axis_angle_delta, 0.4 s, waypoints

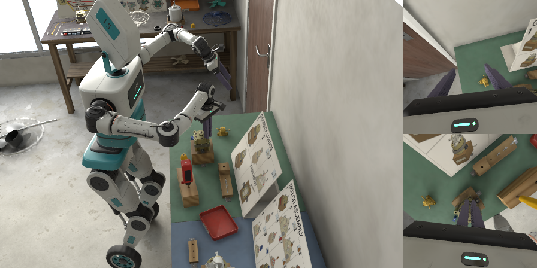R 464 17 165, 0 0 -100, -50 -87 0, 8. L 524 318 279, 53 8 -85, 16 -99 0, 90. Base. Camera 777 -1526 1456, -17 76 -63, 98 18 -4

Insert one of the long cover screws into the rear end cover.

right position: 0.0 0.0 -0.1; rotation: 0.76 -0.65 -0.07 0.1; gripper: 2.3
left position: 0.0 0.0 0.0
base: 0.0 0.0 0.0
